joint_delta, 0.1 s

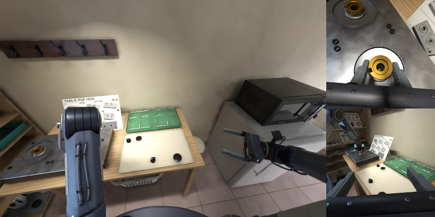R joints 59 7 13 113 58 93 44, 364 -277 315, 41 90 -12, 91 -41 3, 110. L joints -8 44 -58 95 141 -14 81, 471 587 114, 19 66 -73, 96 -29 -1, 48. Torso joints 500. Base. Camera 59 1 727, 79 1 -61, 2 -100 0

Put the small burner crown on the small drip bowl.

L504510500497503503507490
